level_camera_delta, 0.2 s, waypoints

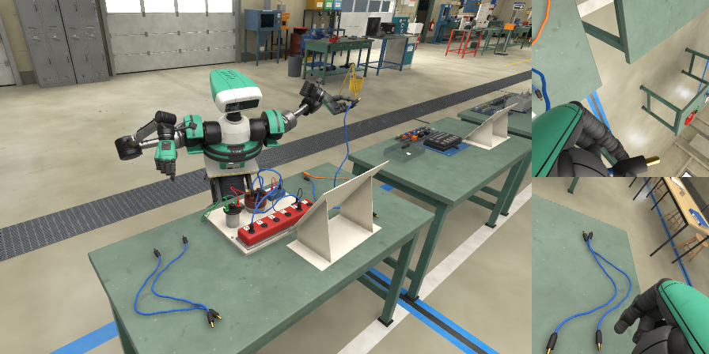R -334 633 1135, 1 100 -1, 16 -1 -99, 16, tips 15 25 124, 16 68 125, 6 44 74, -10 40 66, -21 39 60. L 415 431 1513, 84 -25 -47, -38 -91 -19, 3, tips 15 -34 124, 16 -59 126, 6 -45 63, -10 -43 55, -22 -42 51. Base. Camera 917, 2 48 88, 100 -4 0

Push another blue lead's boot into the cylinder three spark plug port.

R500500500500500500499t500500500i500500500m500500500r500500500l500500500 L481528491495516517497t503475490i505525489m500500500r499500500l500500500 B500500500
